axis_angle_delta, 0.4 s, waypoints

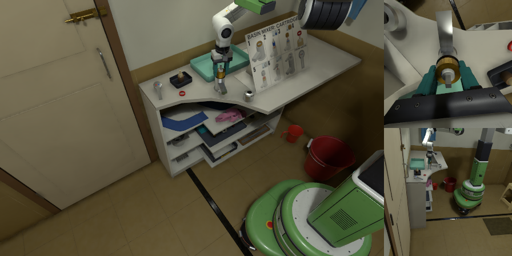R 701 33 906, 0 1 -100, 37 93 1, 47. Base. Camera 6 673 1587, 54 -35 -77, -58 -81 -4

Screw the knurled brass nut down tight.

position: 0.0 0.1 0.0; rotation: 0.00 0.01 -1.00 51.5; gripper: 3.7
base: 0.0 0.0 0.0
